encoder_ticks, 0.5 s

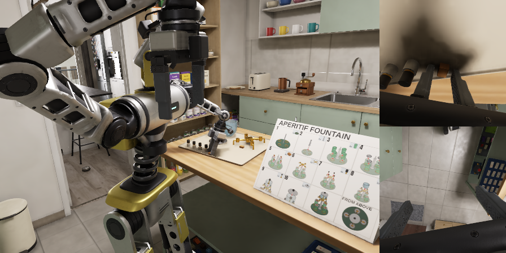R joints 159 54 -120 98 -48 113 -138, 330 -289 462, 0 0 -100, 0 100 0, 110. L joints 90 132 -122 110 -92 80 22, 33 500 23, -27 -27 -93, 71 -70 0, 30. Torso joints 480. Base. Camera 553 -680 555, -46 84 -29, 88 47 -5
3857,2662,681,3163,1497,3334,480,110,3069,3554,662,3294,1001,2962,2299,30,480,0,0,2048

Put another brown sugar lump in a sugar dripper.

3857,2662,681,3164,1496,3334,480,110,3069,3554,662,3295,1000,2960,2300,13,480,0,0,2048
